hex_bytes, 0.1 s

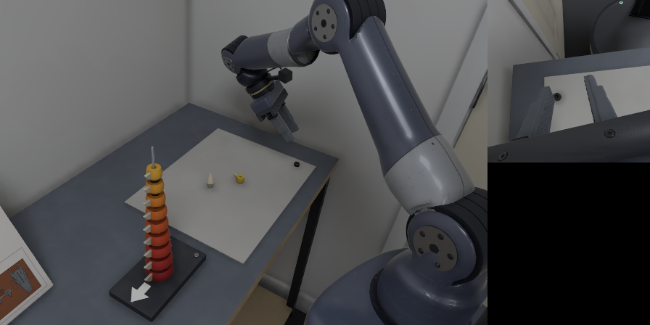R 161 534 852, 62 75 -22, -34 1 -94, 38. Base. Camera 661, 5 60 80, 100 -8 0

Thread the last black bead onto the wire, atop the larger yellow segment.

7AE76189F7D680783DA68800800800
